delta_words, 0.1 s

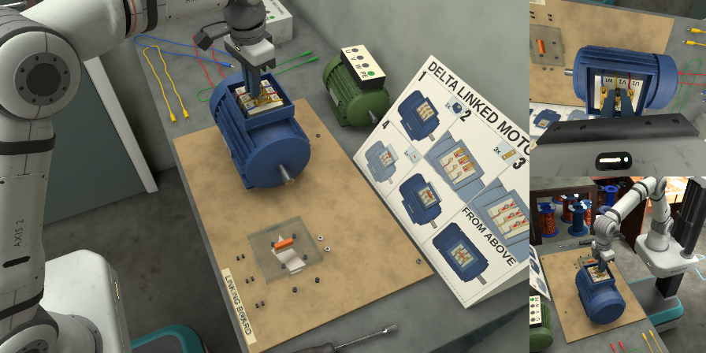R -50 510 639, 0 100 1, -57 -1 82, 9. Base. Camera 754, -4 78 62, 100 5 0

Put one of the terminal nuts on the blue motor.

R down 2 near 1 close 9 B500500500
